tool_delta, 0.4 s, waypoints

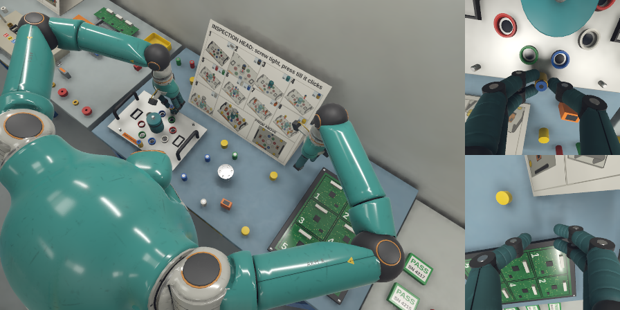R 238 798 363, 0 100 0, 71 0 71, 30, tips 0 -24 145, 12 23 147, -12 23 147. L -193 855 590, 0 100 0, -87 0 49, 11, tips 0 15 146, 12 -12 147, -12 -13 147. Base. Camera 897, 2 90 43, 100 -2 0

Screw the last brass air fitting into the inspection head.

R500500500501500500499t500501500i500500500m500500500 L499500505500500570489t500478489i500516492m500515493 B499500500
